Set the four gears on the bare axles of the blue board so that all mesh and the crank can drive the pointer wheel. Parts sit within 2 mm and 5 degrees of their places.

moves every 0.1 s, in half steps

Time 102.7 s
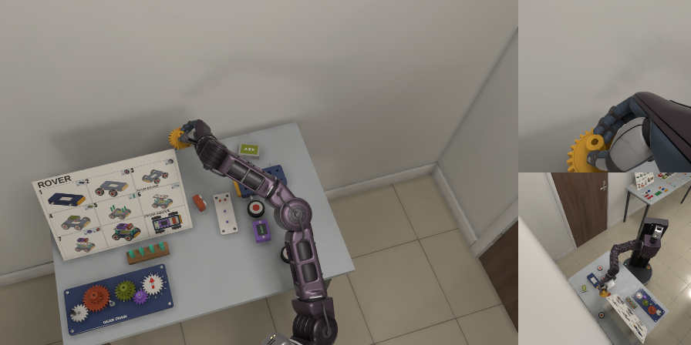C560 R454825469430567524532500595016t512522605i520551605m506550605r492536547l482536543e532823405

R450490404500490500500e499478487
R450498401500488500500
R448498399500488500500
R448498399500488500500e483476480
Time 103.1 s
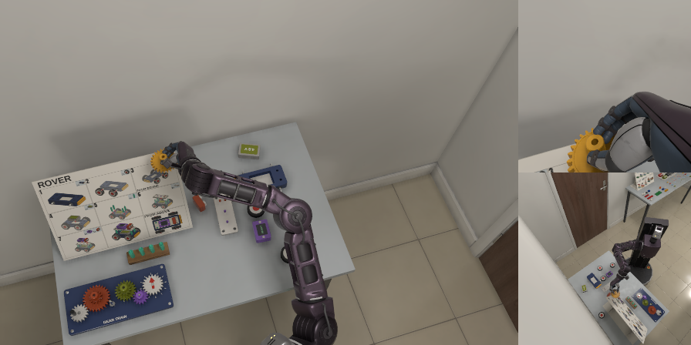C560 R443824447428567519525500597016t512522605i520551605m506550605r492536547l482536543e531819403

R450498401500486500500e483470474
R451498399500486500500t502510498i499493498m499497499e479474476
R450498401500486500500e473474470
R450498401499486501500e471470464
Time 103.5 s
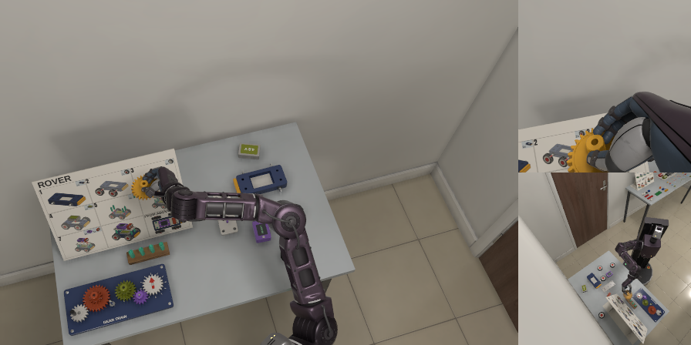C560 R431824426426567512515500599016t512522605i520551606m505550605r492536547l482536543e526813396

R450498401500486500500e468476464
R448498399500486500500e462482467
R448500399500486500500
R450498401500486500500
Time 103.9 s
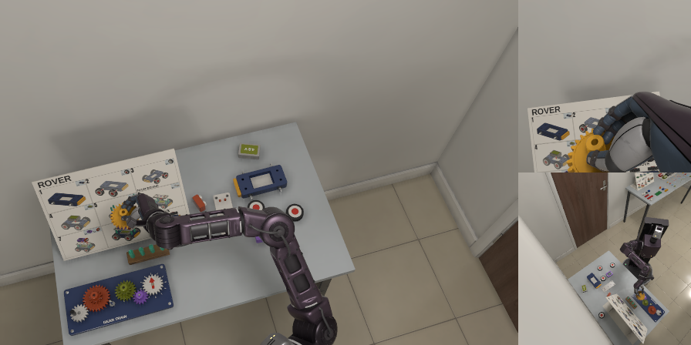C560 R420824405425567504505500600016t512521605i520551606m505550605r492536547l482536543e518808389

R450500401500484500500
R450508401500484500500
R452524406500486500500
R461554423499490501500
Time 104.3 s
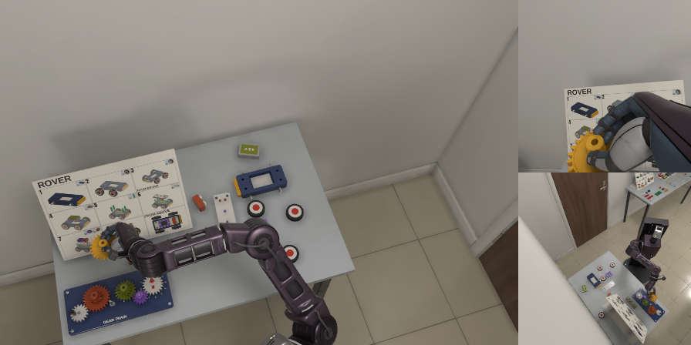C560 R409827384426567496494500600016t512521605i520551606m505550605r492536547l482536543e508808381

R471580442499492501500
R479596459e473522496
R486604469500496500500e470532504
R490608476e470542513
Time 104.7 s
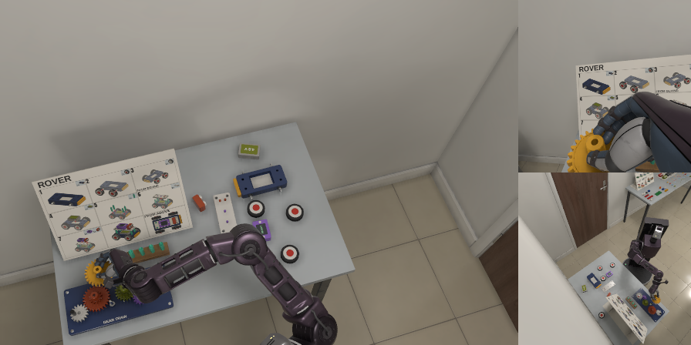C560 R404847374426566493490500600016t512521605i520551606m505550605r492536547l482536543e501813380

R493610482m500498499
R494608486
R496608487
R497600489
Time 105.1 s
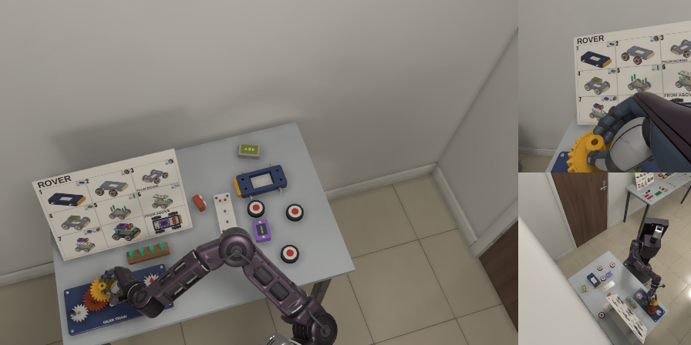C560 R402871371426566492490500599016t512521605i520551606m505550605r492536547l482536543e494824382

R497592489
R497570491
R499550493
R500526497
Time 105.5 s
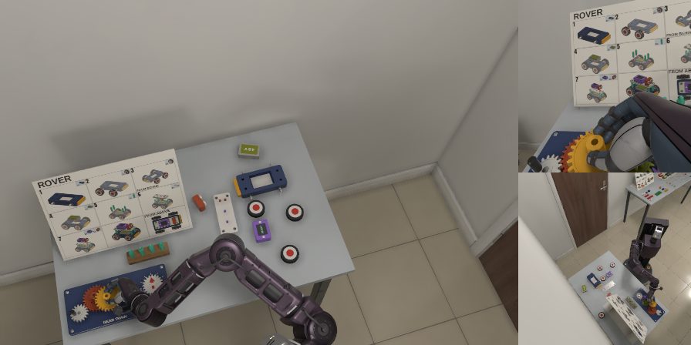C560 R402887369426566492490500599016t512521605i520551606m505550605r492536547l482536543e489833382

hold
hold
hold
R501502496
R501506496497500500500
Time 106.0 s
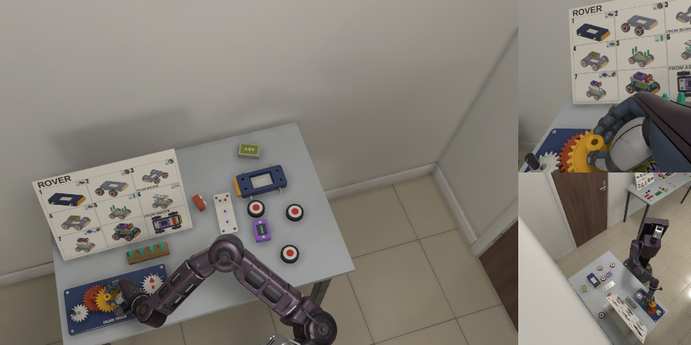C560 R402888369426566492490500599016t512521605i520551606m505550605r492536547l482536543e489834382

R501508496
R501508499
R501512499
R501516499e497504497
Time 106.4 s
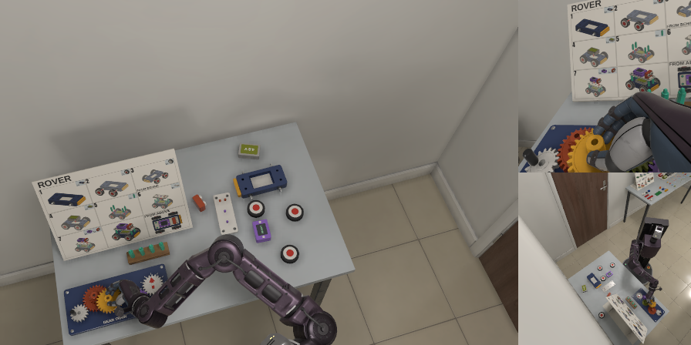C560 R402891369426566491490502599016t512521605i520551606m505550605r492536547l482536543e488835382

R500518497
R501520496
R503520497
R501518499
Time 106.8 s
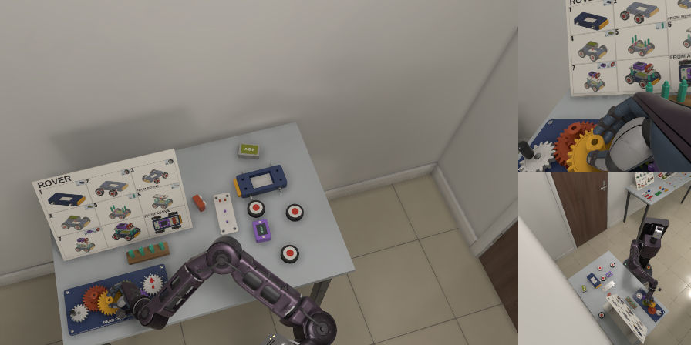C560 R402895369426566491490502599016t512522605i520551606m505550605r492536547l482536543e487837382

R501516499
R500512497
R500506497
R501502499
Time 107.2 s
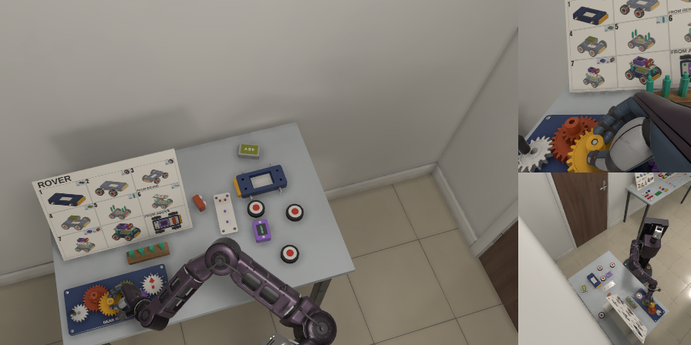C560 R402898369426566491490502599016t512522605i520551606m505550605r492536547l482536543e486839382

hold
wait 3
R501500499
hold
R503500497
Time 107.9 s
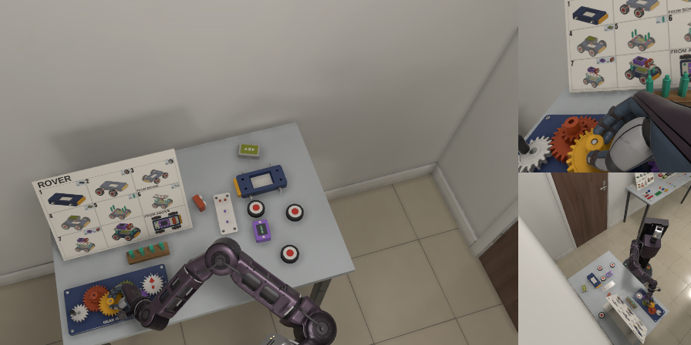C560 R402898369426566491490502599016t512522605i520551606m505550605r492536547l482536543e486839382

hold
R501500499
Rt501512497i498491497
Rt501506499i499496499m500499500
R501498499t500499500i501500500m500500501
Rt500498500i500502500m500502500
Rt500496500i500504500m500505500
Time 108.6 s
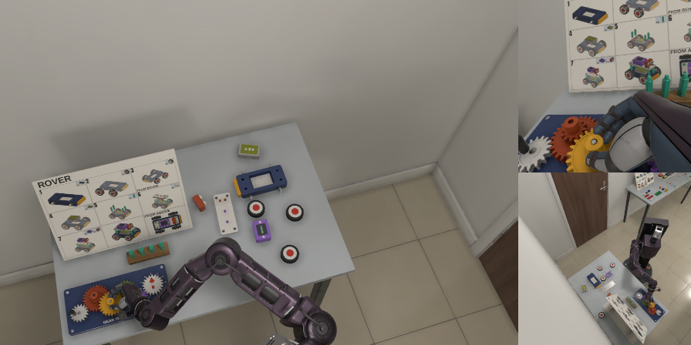C560 R402898369426566491490502599019t512520605i520553606m505550605r492536547l482536543e486839382

R503488500t500491499i499512499m500513499r500500501l500500501
R504470501t500482499i500522499m500525499r500497503l501498504
R508448509i500520499m500525499r500499505l500499503
R515428518500502500500t500491500i500512500m500514500r500499503l500498504
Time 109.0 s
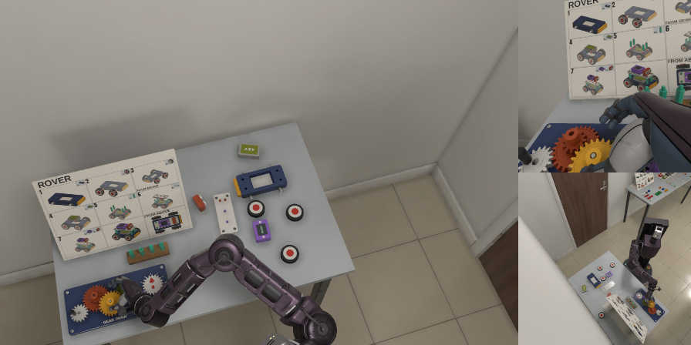C560 R403891371426566491490502599059t512503604i520574605m505576605r492534551l482534546e489836383

R527422536500506500500m500504500r500500502l500499503
R539428551501508501500m500499501r500500502e551452529
R546440564500510503500l501500502e559458534
R552450572500512503500r500500502
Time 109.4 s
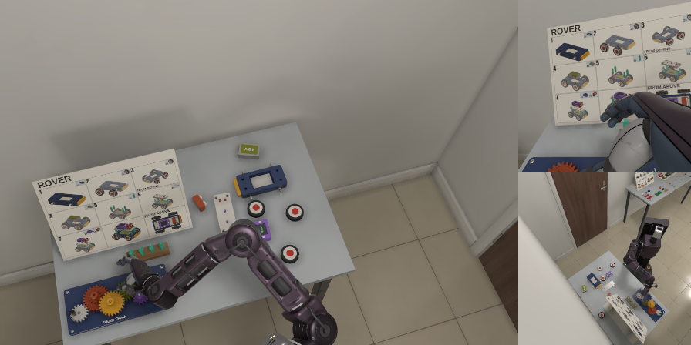C560 R410878381425566495495502600062t512502605i520576606m505577605r492534553l482533549e499826389

R553460574501512501500r500500502
R550468568501512501500
R542474554501510501500r500500501
R529480538503508500500
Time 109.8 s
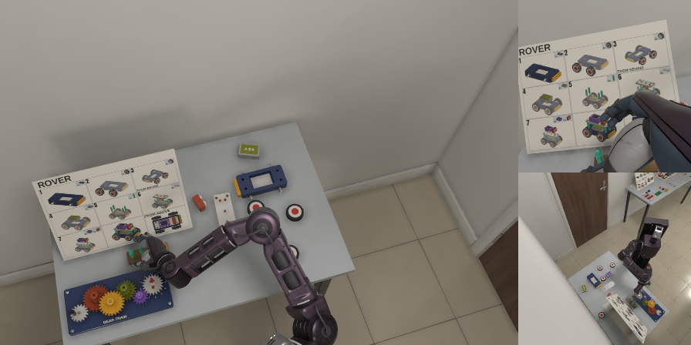C560 R422870398424564503504501600062t512502605i520576606m505577606r492534555l482533550e512823397

R517488523503506500500
hold
hold
hold
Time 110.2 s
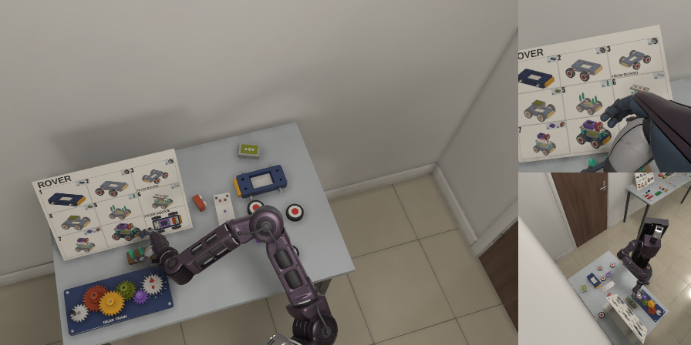C560 R423869400424564505506500600062t512502605i520576606m505577606r492534555l482533550e515822398

hold
hold
hold
hold
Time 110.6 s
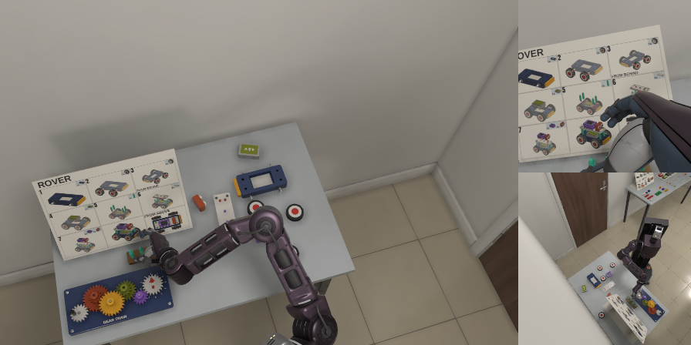C560 R423869400424564505506500600062t512502605i520576606m505577606r492534555l482533550e514822398

hold
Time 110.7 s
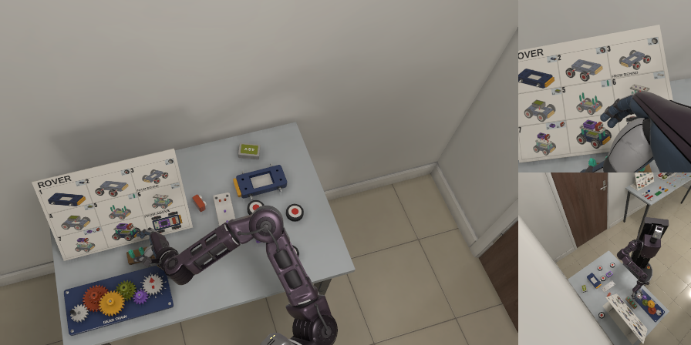C560 R423869400424564505506500600062t512502605i520576606m505577606r492534555l482533550e514822398

R500498497
done
